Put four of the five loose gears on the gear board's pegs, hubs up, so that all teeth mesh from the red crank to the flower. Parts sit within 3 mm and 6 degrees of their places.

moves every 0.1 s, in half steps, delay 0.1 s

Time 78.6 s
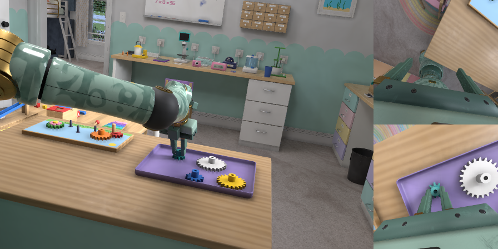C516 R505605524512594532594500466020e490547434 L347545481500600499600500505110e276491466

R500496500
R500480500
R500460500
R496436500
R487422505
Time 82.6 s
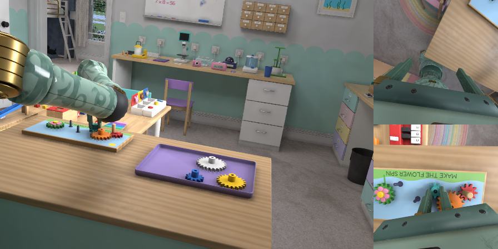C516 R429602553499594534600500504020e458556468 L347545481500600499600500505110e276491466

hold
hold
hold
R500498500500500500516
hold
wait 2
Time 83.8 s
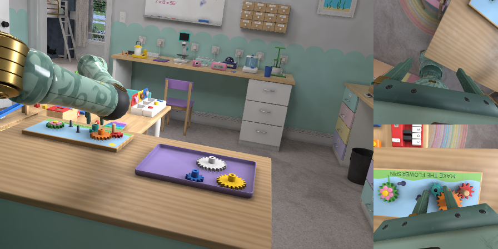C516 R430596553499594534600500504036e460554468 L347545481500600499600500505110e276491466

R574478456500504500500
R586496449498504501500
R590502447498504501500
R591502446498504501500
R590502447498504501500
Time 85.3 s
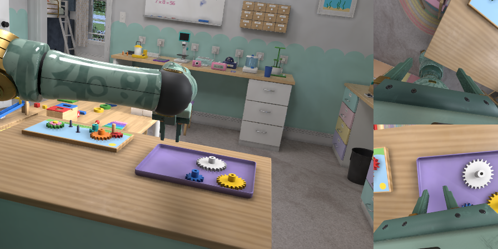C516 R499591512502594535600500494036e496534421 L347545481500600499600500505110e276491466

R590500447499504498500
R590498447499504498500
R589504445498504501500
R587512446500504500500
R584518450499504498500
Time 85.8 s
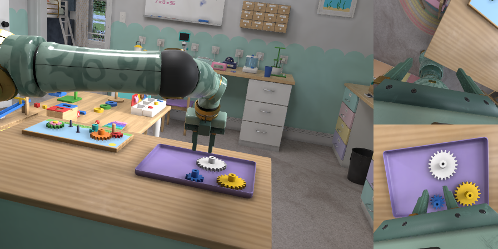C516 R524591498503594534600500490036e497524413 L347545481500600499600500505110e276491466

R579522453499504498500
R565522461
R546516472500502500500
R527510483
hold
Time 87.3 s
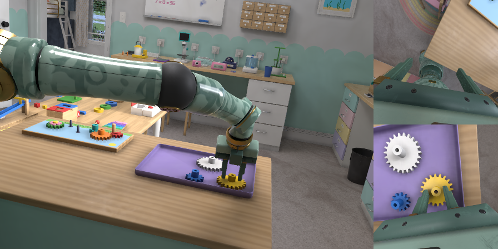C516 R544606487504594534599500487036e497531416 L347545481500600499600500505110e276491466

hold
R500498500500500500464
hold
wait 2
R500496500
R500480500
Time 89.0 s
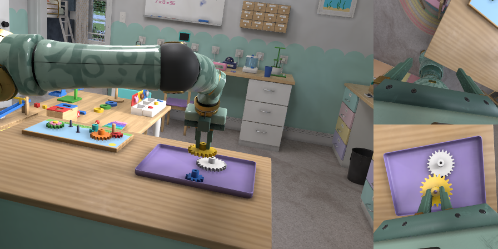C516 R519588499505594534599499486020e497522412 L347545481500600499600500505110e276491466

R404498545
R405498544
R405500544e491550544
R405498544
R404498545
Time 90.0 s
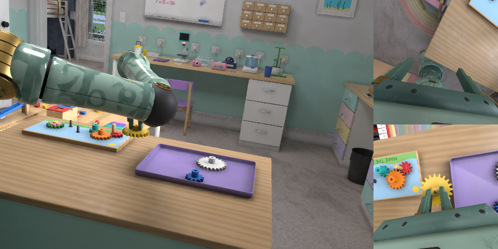C516 R466588524505594533599500486020e488547439 L347545481500600499600500505110e276491466

R405498544
R405498542502500499500
R405498542
R405498544
R407498543
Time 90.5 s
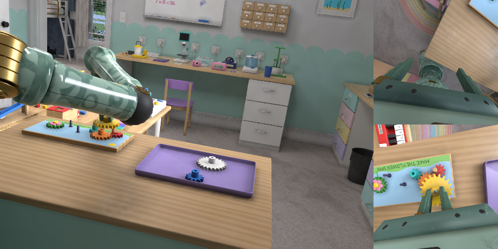C516 R440588537505594534599500486020e473553458 L347545481500600499600500505110e276491466

R411502538
R418506535
R438512528
R461514517
R483510507
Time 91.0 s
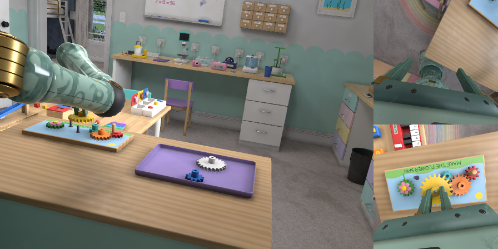C516 R417590548505594534599500485020e455554471 L347545481500600499600500505110e276491466

hold
hold
R499498498500502500500
R499498498
hold
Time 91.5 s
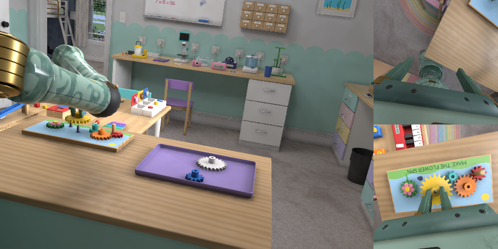C516 R415591549505594534599500485020e453555472 L347545481500600499600500505110e276491466

hold
hold
hold
R502506499
R503514501500502500500
R503520501
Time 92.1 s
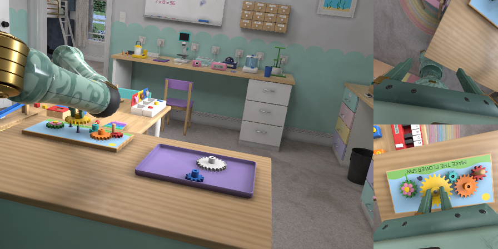C516 R415592549505594534599500485020e453555472 L347545481500600499600500505110e276491466

R502526499
R501528497
R499526498
R500524500
R500520500
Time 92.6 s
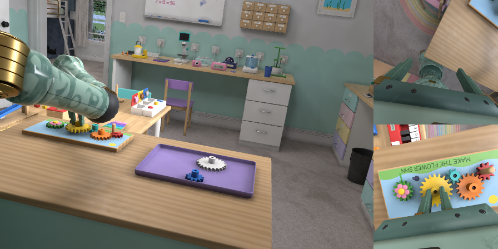C516 R415600549505594534599500484020e452558471 L347545481500600499600500505110e276491466

R501510497
R501502497
hold
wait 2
R500500500500500500516
hold
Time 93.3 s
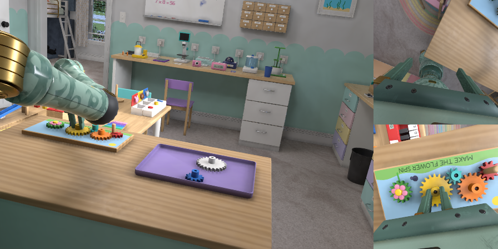C516 R415602549505594534599500484020e452559470 L347545481500600499600500505110e276491466

hold
R499498498
R499486498
R501466497
R513452490
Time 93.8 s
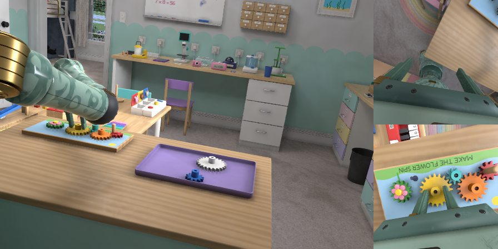C516 R415601549505594534599500484036e452559471 L347545481500600499600500505110e276491466

R535444480
R558456465
R579480453
R590496444
R594500442
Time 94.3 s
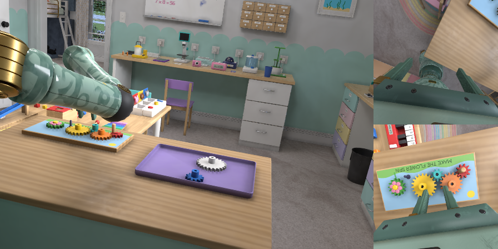C516 R427590542506594534599500484036e464555465 L347545481500600499600500505110e276491466

R596502441
R596502441498498501500
R597502443
R597502443
R594500442
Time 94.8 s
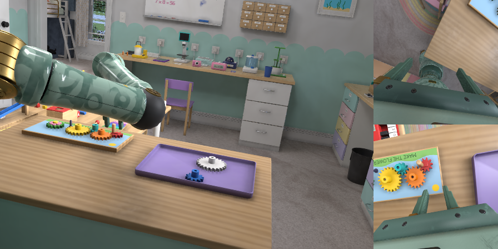C516 R454590526505594535599500485036e484550444 L347545481500600499600500505110e276491466

R594500442
R596500441
R596500441498498501500
R594500442
R594500442
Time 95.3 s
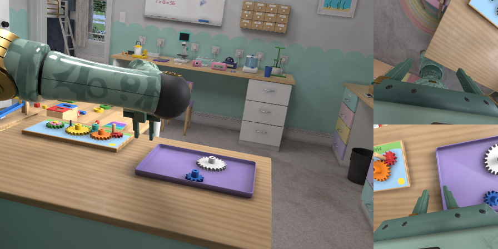C516 R480591510505594534599500486036e496535422 L347545481500600499600500505110e276491466

R594502442
R594508442
R592518443
R585524447500498500500
R571524455
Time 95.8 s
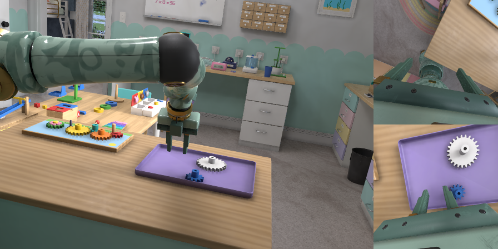C516 R505593495504594534599501486036e497516409 L347545481500600499600500505110e276491466

R552518466
R530512481499500498500
R511504491
hold
hold
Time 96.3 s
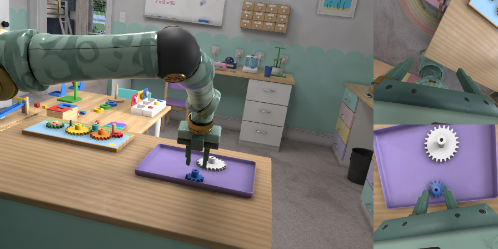C516 R518598487504594534599500487036e497515406 L347545481500600499600500505110e276491466

hold
hold
R498516501
R498532501
R498534501
R500528500
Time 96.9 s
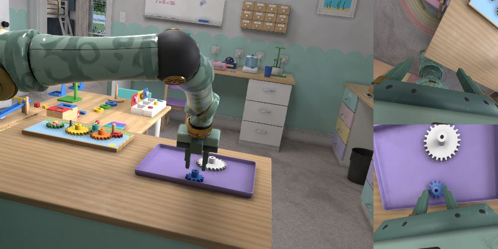C516 R518602488504594534599500487036e497516407 L347545481500600499600500505110e276491466

R499516498
hold
hold
hold
R500500500500500500464
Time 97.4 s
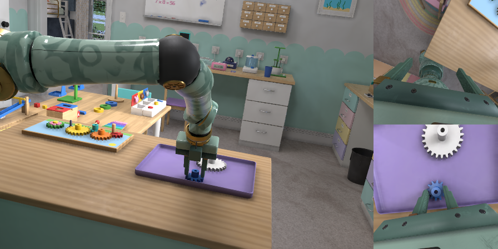C516 R517605488504594534599500487036e497518408 L347545481500600499600500505110e276491466

hold
hold
hold
R499488498
R499468498
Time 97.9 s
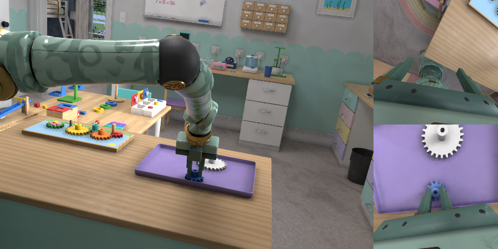C516 R517605488504594534599500487020e497518409 L347545481500600499600500505110e276491466

R498444501e497482483
R491422505e496478477
R470426519e497482490
R438454542500502500500
R419482555500504500500
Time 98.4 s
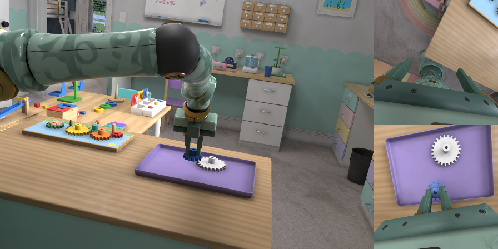C516 R513589491505594534599500487020e496513405 L347545481500600499600500505110e276491466

R412496559501504502500
R409500558501504502500
R409500558
R409498558502502499500
R409498558502504499500
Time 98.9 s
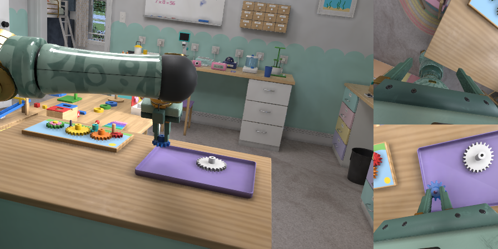C516 R488588507506594534599500483020e497526416 L347545481500600499600500505110e276491466

R409498558500504500500
R409500558500504500500e463568581
R411500557
R411498557502502499500
R410498556502504499500
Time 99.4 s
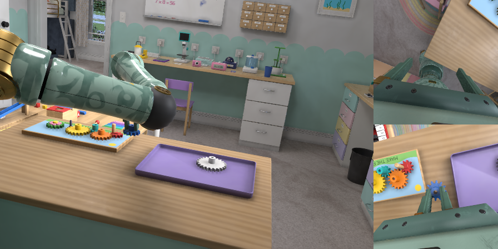C516 R464588523507594533598500480020e489547437 L347545481500600499600500505110e276491466

R410498556502504499500
R410498556500504500500
R411498557
R411498557502502499500
R410498556502504499500
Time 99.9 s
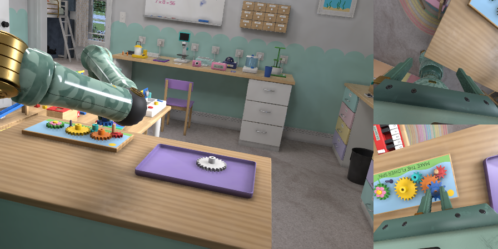C516 R439588540508594532597500476020e471554459 L347545481500600499600500505110e276491466

R411498555503504501500
R414498555503502501500
R416502554502502499500
R417504552502504499500
R432510543
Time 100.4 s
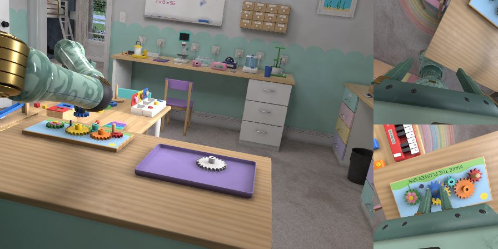C516 R414588555510594532596499473020e447553475 L347545481500600499600500505110e276491466

R453514531
R475514516
R491508505503500501500
hold
hold
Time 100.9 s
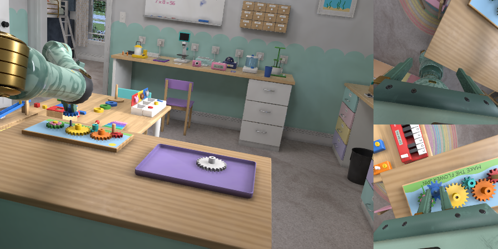C516 R405591561510594533596500472020e433551480 L347545481500600499600500505110e276491466

hold
hold
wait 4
R500506500499504503500
R501516502
R500522500
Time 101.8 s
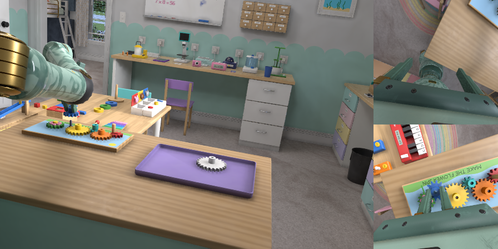C516 R405592561510594533596500471020e433551480 L347545481500600499600500505110e276491466

R499526498500502500500
R499528498
R500526500
R500524500
R499520498
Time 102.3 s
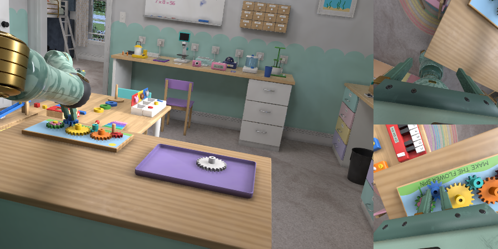C516 R405599562510594532595501469020e431554479 L347545481500600499600500505110e276491466

R501510497
R502502499
hold
hold
hold
R500500500500500500516
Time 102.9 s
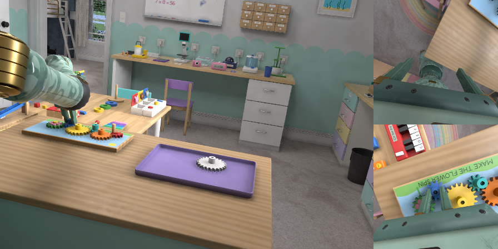C516 R405602562510594532595501469020e431555479 L347545481500600499600500505110e276491466

hold
hold
R499498498
R499486498
R502470499
